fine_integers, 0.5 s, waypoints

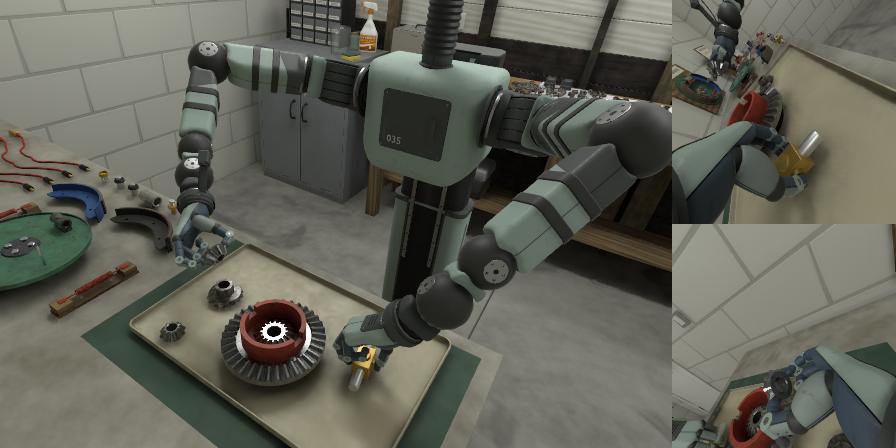R 565 -124 148, 5 97 -22, 97 -10 -23, 22, tips 12 15 91, 14 63 91, 5 38 53, -8 36 47. L 513 132 28, 0 0 -100, -21 98 0, 31, tips 13 -17 104, 20 -60 105, 5 -60 105, -8 -34 52. Base. Camera 916 317 572, -71 -44 -55, -55 83 5
56536,-12438,14799,-15247,-11363,-9691,2241,1216,1512,9115,1354,6252,9149,530,3774,5300,-823,3602,4661,51343,13159,2804,-3279,31199,-24,3086,1270,-1692,10435,1994,-6042,10515,500,-6034,10505,-831,-3395,5236,0,0,0

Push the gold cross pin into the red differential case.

56548,-8445,13695,-15244,-11369,-9697,721,1260,2228,8970,1450,5489,8888,530,3776,5291,-826,3604,4647,52163,11280,7062,-6415,31010,-638,1602,1459,-3788,9927,1907,-5115,10280,464,-5043,10164,-830,-3397,4896,-11,0,0
